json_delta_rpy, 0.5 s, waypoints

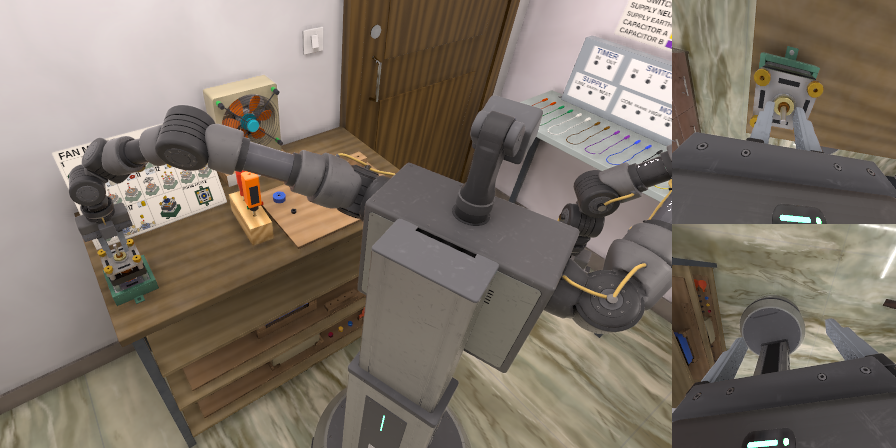R 342 -180 914, 0 0 -100, 0 -100 0, 110. L -285 758 959, 0 0 -100, 94 -34 0, 28. Base. Camera -587 -133 1762, 61 42 -67, 58 -81 2

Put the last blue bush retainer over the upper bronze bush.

{"right": {"position": {"x": 0.0, "y": -0.4, "z": 0.0}}, "left": {"position": {"x": 33.8, "y": 2.1, "z": 52.0}, "rotation": {"roll": -0.1, "pitch": -0.5, "yaw": 0.3}, "grip": 0.56}, "base": {"forward": -0.3, "left": -0.1, "turn_left": 0.0}}
